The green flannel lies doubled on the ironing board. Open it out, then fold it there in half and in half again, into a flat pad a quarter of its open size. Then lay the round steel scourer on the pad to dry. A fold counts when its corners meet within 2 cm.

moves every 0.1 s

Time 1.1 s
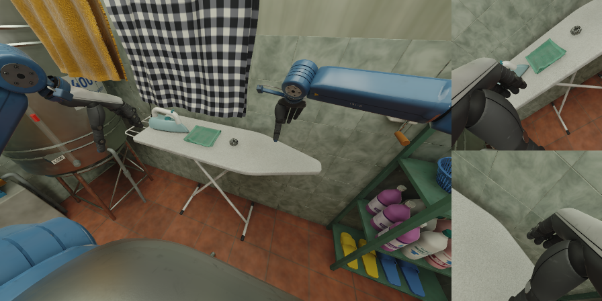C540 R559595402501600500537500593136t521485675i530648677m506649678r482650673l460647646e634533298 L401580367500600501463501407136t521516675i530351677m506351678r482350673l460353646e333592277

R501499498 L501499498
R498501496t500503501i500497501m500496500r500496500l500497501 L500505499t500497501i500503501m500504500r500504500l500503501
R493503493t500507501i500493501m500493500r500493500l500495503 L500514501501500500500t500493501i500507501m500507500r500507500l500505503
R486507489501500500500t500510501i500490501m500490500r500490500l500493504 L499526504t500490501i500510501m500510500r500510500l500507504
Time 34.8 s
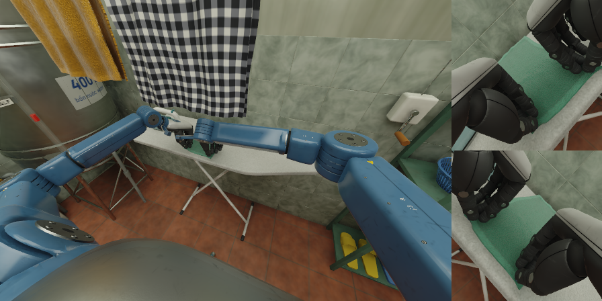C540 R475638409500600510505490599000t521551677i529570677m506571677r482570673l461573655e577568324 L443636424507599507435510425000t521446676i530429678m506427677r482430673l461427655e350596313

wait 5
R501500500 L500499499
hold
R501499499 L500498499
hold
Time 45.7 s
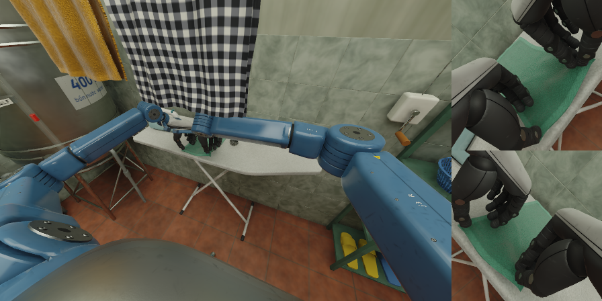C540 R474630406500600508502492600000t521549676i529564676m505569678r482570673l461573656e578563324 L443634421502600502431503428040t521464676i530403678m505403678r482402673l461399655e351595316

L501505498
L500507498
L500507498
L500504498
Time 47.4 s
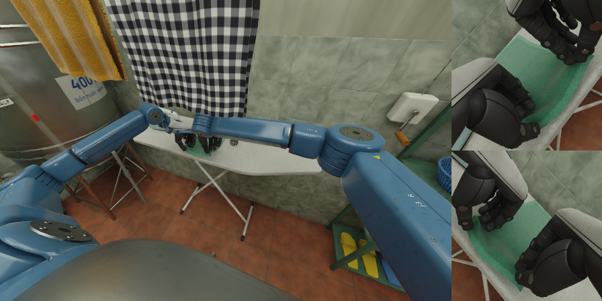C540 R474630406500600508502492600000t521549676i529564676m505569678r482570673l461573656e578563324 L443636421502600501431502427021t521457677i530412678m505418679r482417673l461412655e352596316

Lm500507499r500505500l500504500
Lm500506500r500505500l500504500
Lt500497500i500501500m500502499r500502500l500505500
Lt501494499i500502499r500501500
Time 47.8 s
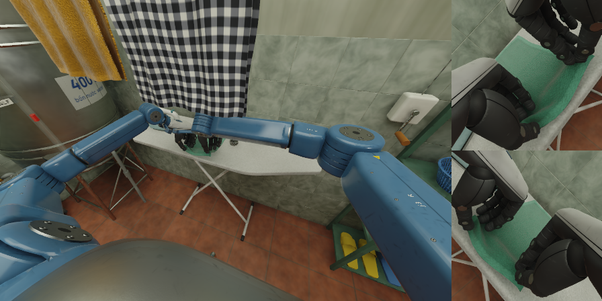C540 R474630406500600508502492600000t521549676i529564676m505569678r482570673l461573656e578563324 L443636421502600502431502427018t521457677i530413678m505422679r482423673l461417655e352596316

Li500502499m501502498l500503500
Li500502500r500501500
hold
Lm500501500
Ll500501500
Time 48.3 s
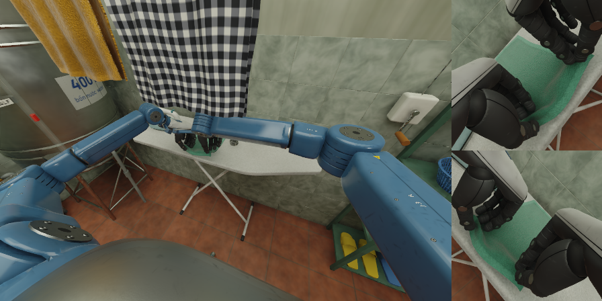C540 R474630406500600508502492600000t521549676i529564676m505569678r482570673l461573656e578563324 L443637421502600501431502427012t521453676i530415678m506423677r482423673l461420655e352596316

Lt500497500i500501500
Lm500501500
Lr500501500
Li500502500m500502500l500501500
Lt500497500r500502500
Lt500496499l500502500
Li500503499m500503499
Lt500496499r500501500l500502500
Lr500501500
hold
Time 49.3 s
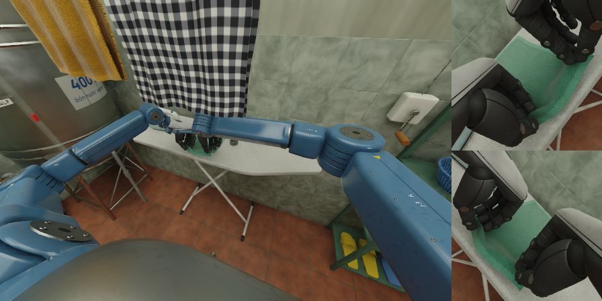C540 R474630406500600508502492600000t521549676i529564676m505569678r482570673l461573656e578563324 L443637421502600501431502427007t521450676i530418678m506425678r482426673l460424655e352596316

Lm500502500
L500501498
hold
L500501498
L500500498r500501500
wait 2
R501500498t501504499i500505502m500502500r500503500l500502500 Li500501500
R500501498499500500500t501497500i501516504m500513501r499510500l500508500
R500501498t501489500i501525503m500526503r499526502l499523500 Lt500498499
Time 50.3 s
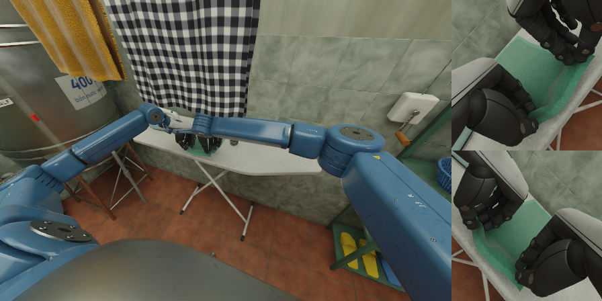C540 R474630406500600508502492600000t521550676i529569678m505572678r482573673l461575655e578563324 L443636421502600501431502427006t521449676i530419677m506425678r482427673l461424655e352596316

R500501498499499500500t500486501i501526502m501520501r500520501l500519500 Lt500498500i500501500m500502499
R500501498499499500500i500519500m501514499r501511499
R500502498499500500500t500495500i500512499m500507498r501507499l501509499 Lt500498500
R500501498499500500500i500504498 Li500502500l500501500
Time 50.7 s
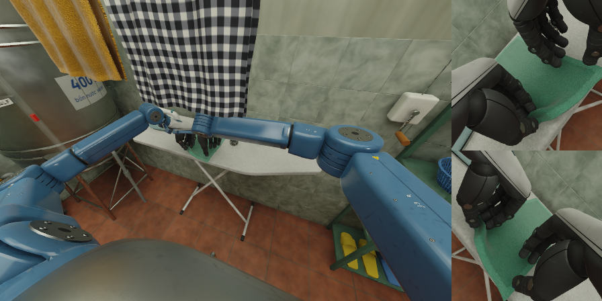C540 R473631406500600506501494600036t521537677i530594680m506593678r482592673l461594655e577564324 L443636421502600501431502427005t521449676i530419678m506426678r482427673l461424655e352596316

R500501498r500505500 Lm500503500r500501500
R500501498499500500500
R500502498499499500500 Lt500497499m500503499
R500501499499499500500 Lm500503499r500501500l501501500
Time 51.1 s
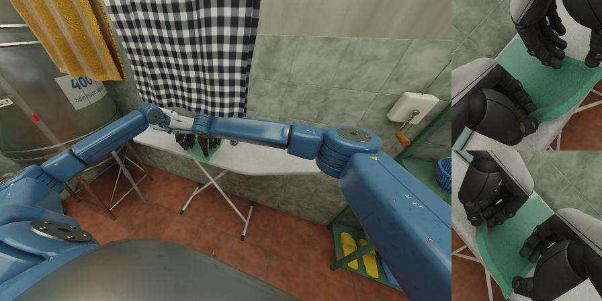C540 R473633405500600504501496600040t521536677i530597678m505597678r482598673l461601655e577564324 L443636421502600501431502427004t521448676i530420678m506426679r482428673l460425655e352596316

R500501499499500500500 Li500501500
R500501498499500500500
R500502497
R501501498499500500500
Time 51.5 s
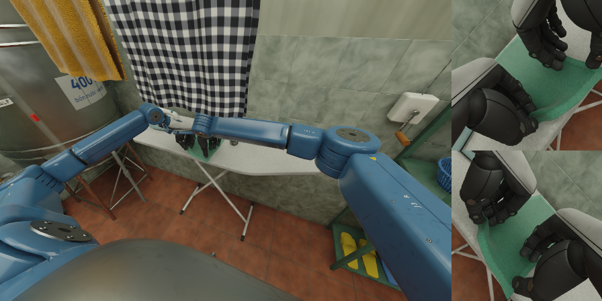C540 R473634405500600503500497600040t521536677i530597678m505597678r482598673l461601655e576565324 L443636421502600501431502427003t522448676i530420678m505427679r482429673l461426655e352596316

hold
hold
hold
R497504497501500500500e496510499
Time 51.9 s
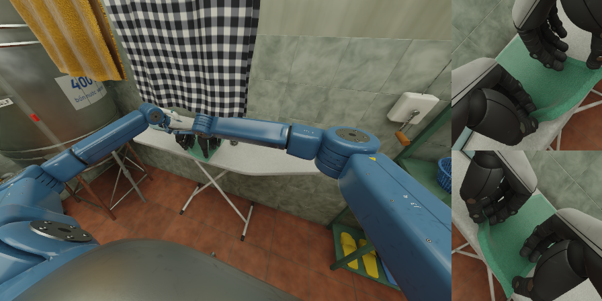C540 R473634405500600502500498600040t521536677i530597678m505597678r482598673l461601655e576565324 L443636421502600501431502427003t522448676i530420678m505427679r482429673l461426655e352596316

R494509495e494512499
R495512495501500500500
R499509497
R500505498
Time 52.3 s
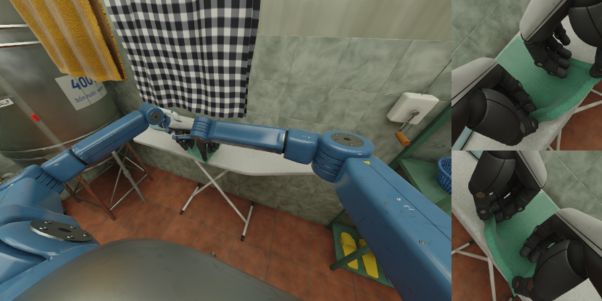C540 R471639404500600503500497600040t521536676i530597678m505598678r482598673l461601655e575568324 L443637421502600501431502427003t522448676i530420678m505427679r482429673l461426655e352596316

hold
hold
Rt500504500i500498500m500497500r500497500l500497500
Rt500505500i500497500m500495500r500495500l500495500
Ri500496500
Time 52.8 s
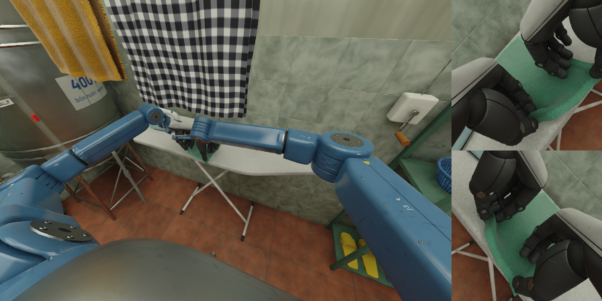C540 R471639404500600503500497600037t521537677i530595678m505595678r482595673l461597655e575568324 L443637421502600501431502427003t522448676i530420678m505427679r482429673l461426655e352596316

Rt501501500i500496500m500495500r500495500l500495500
Ri500496500m500495500r500495500l500495500
Ri500496500m500495500r500495500
Ri500496500m500494500r500495500l500496500
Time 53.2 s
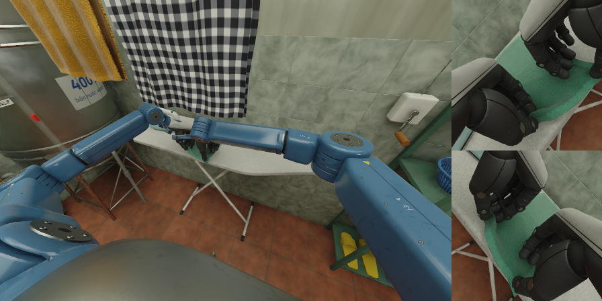C540 R471639404500600503500497600034t521536677i530591678m505591678r482589673l461592655e575568324 L443637421502600501431502427003t522448676i530421678m505427679r482429673l461426655e352596316

Ri500495500m500494500r500495500l500496500
Ri500495500m500494500r500495500l500496500
Ri500495500m500499499r500495500l500496500
Ri500494500r500495500l500496500
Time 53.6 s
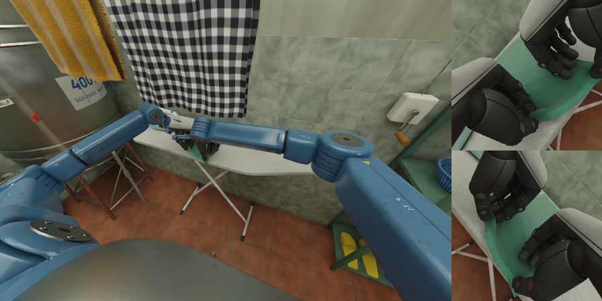C540 R471638404500600503500497600031t521536677i530587679m505589678r482582673l461587655e575568324 L443637421502600501431502427003t522448676i530421678m505427679r482429673l461426655e352596316

Ri500494500r500495500l500496500
Ri499495499r500495500l500496500
Rt501508499m500498500r500501500l500499500
Ri499495498r500502500l500499500
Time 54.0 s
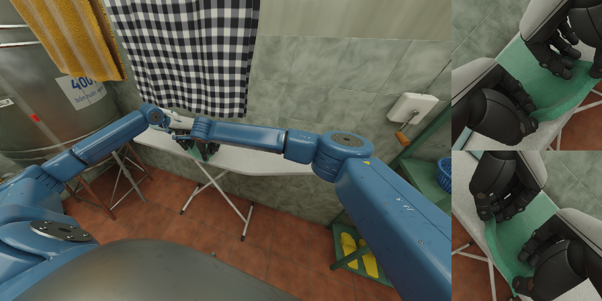C540 R471638404500600504500496600029t521537677i530586679m505588678r482579673l461583655e575568324 L443637421502600501431502427003t521448676i530421678m505427679r482429673l461426655e352596316

hold
Rt501507499m500498500r500499500
Rt501507499r500499500
Ri500498500
Rm500497499l500499500
Rt501507499i500498500
Rr500499500
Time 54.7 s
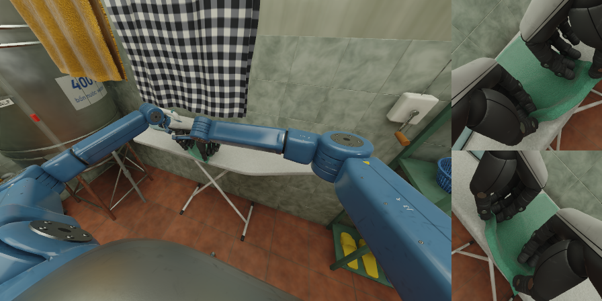C540 R471638404500600503500497600025t521539677i530582678m505587678r482579673l460582655e575568324 L443637421502600501431502427003t521448676i530421678m505427679r482429673l461426655e352596316

Rt501508499m500497500
Rl500499500
Ri500498500r500499500
Rt501508498i500497499m500497499l500498500
Rr500498500
Rm501497499
Rt501508499i500499500
R502501500
hold
Rm500498500
R501501500i500498500l501499500
Rr500499500
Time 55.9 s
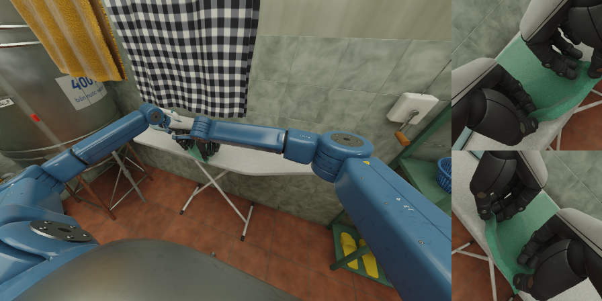C540 R471638404500600503500497600019t521541677i530578678m506583678r482576673l461579655e575568324 L443637421502600501431502427003t521448676i530421678m505427679r482429673l461426655e352596316

Rt501508499m500498500
Rt501509498l500499500
Ri500498499r500499500
Rt501513497i500496499m500497499l500499500
Rt501515497i500495499m500497499r500499500
R502502500i500496499
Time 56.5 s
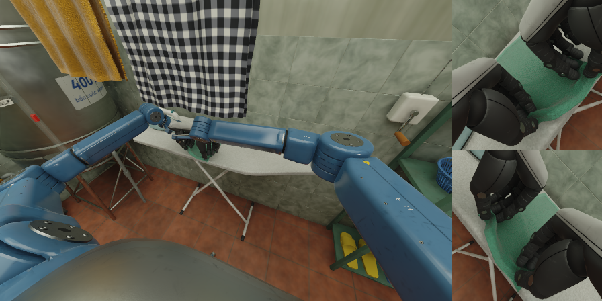C540 R471638404500600503500497600005t522551675i530574677m506580677r482575673l461578655e575568324 L443637421502600501431502427003t521448676i530421678m505427678r482429673l461426655e352596316

Rt501510498i500497499m500498499r500499500l500499500
Ri500497499m500498499r500498500l500498500
hold
Rt500506498m500498500
Ri499496499r500499500l500499500
hold
Rm500498500
Rt501507499
Ri500496499
Rr500499500l500499500
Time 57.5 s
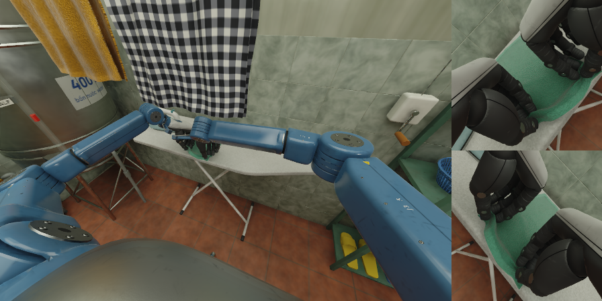C540 R471639404500600503500497600002t521552676i529574678m506577677r482572673l461575655e575568324 L443637421502600501431502427003t521448676i530421678m505427678r482429673l461426655e352596316

Rt501508498i500494499m500497500r500498500l500498500
Ri500494498m500497499
R502496499501500500500t500509497 L499496497501500500500
R502488498502501500500i499494498m500497499 L497487494502499499500
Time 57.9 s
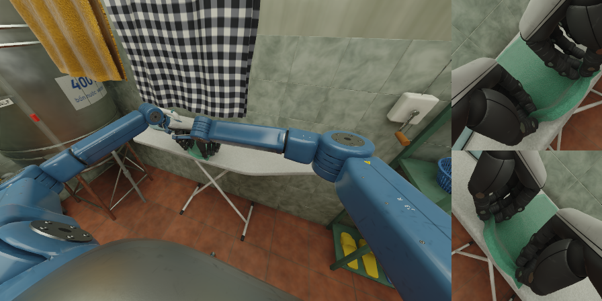C540 R471638404500600504500496600000t522553676i530574678m506575677r482570673l461573655e575568324 L443636420502600502431503427003t522448676i530421678m505427679r482429673l461426655e351595315

R502480497503501500500 L496480492503499497500
R501476496504501500500 L496476491503499497500
R502481497503501500500t501508498 L497482492502499498500
L499491496
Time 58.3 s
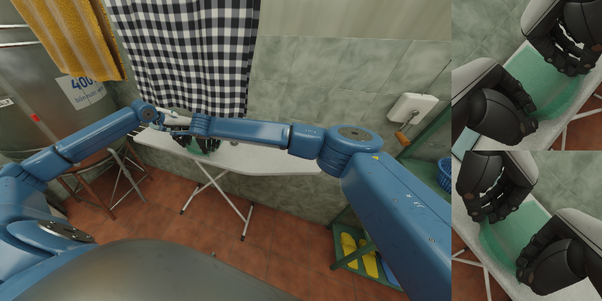C540 R472630404500600508502492600000t521554676i530574679m506574677r482570673l461573655e577564324 L442628418505600506433508427003t521448676i530421678m505427679r482429673l461426655e346589312

R501498500
hold
hold
hold
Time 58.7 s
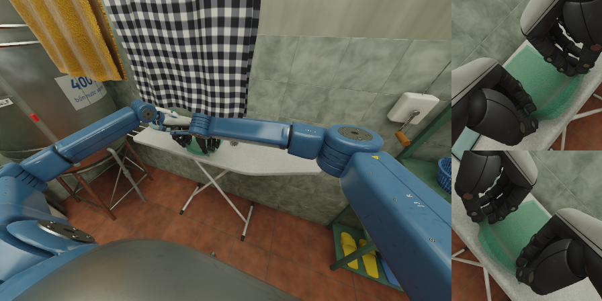C540 R472630404500600508502492600000t521554676i530574679m506574677r482570673l461573655e577563324 L442628418505600506433508426003t521448676i530421678m505427679r482429673l461426655e346589311

hold
hold
hold
R495496494502501501500 L494496495501500498500e492487494
R490492489504501501500t501507499 L488493491502501496500t500496499i500502499e483471486
